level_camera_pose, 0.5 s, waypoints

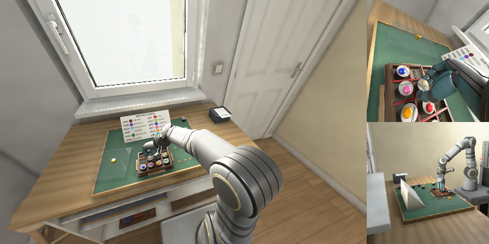R -164 514 361, -10 99 -12, -88 -3 48, 24, tips 12 18 105, 18 56 105, 4 53 105. Base. Camera 569, 0 63 78, 100 0 0
R459628340490599488412497548024t500500500i500500500m500500500 B500500500

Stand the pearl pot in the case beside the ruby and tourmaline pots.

R459629340490599488412497548033t500498500i500504500m500509500
